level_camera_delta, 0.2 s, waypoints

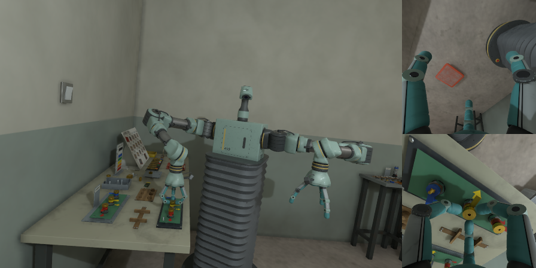R -83 443 995, 0 100 0, 11 0 -99, 30, tips 0 -23 133, 20 12 133, -20 11 133. L 503 338 880, 0 100 0, -92 0 38, 142, tips 0 82 147, 71 -41 147, -71 -41 147. Base. Camera 488, 1 11 99, 99 -11 0

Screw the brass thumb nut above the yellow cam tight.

R500500500500500500495t500504500i497498500m503498500 L500500500 B500500500
